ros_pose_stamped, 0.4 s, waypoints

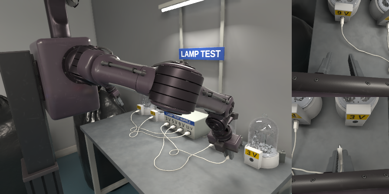R 520 -404 879, 45 5 -89, 12 -99 0, 11. L 471 437 930, 45 -1 -89, 0 -100 1, 38. Base. Camera -113 -792 1329, 53 81 -26, 82 -57 -7
right_pose: {position: {x: 0.5200, y: -0.4042, z: 0.8794}, orientation: {x: -0.971, y: -0.058, z: -0.233, w: 0.014}}
right_gripper: {position: 0.0109}
left_pose: {position: {x: 0.4709, y: 0.4369, z: 0.9300}, orientation: {x: 0.973, y: 0.000, z: 0.231, w: 0.003}}
left_gripper: {position: 0.0376}
base: {forward: 0.0000, left: 0.0000, turn_left: 0.000}

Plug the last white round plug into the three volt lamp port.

right_pose: {position: {x: 0.5682, y: -0.4432, z: 0.8466}, orientation: {x: -0.972, y: 0.002, z: -0.234, w: -0.002}}
right_gripper: {position: 0.0000}
left_pose: {position: {x: 0.4714, y: 0.4366, z: 0.9299}, orientation: {x: 0.973, y: 0.000, z: 0.231, w: 0.003}}
base: {forward: -0.0001, left: 0.0000, turn_left: 0.000}
